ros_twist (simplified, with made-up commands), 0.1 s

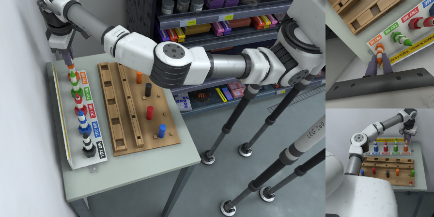R 838 -281 116, 0 1 -100, 33 94 1, 16. Base. Camera 787 392 776, -25 -52 -82, -95 28 11

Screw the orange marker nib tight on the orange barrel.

twist: {linear: {x: -0.001, y: -0.004, z: 0.004}, angular: {x: 0.02, y: 0.00, z: -0.93}}
gripper: {position: 0.026}
cmd_vel: {linear: {x: 0.000, y: 0.000}, angular: {z: 0.00}}
